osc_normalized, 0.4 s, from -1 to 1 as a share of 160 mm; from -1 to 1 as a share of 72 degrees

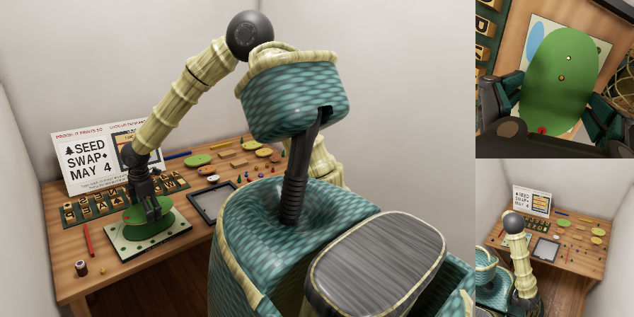R 560 136 92, 3 -5 -100, -99 -11 -2, 106. Base. Camera -219 348 740, 69 -54 -49, -59 -80 5

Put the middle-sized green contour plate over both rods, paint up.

[-0.001, -0.001, -0.037, 0.000, 0.000, 0.000, -0.66, 0.000, 0.000, 0.000]
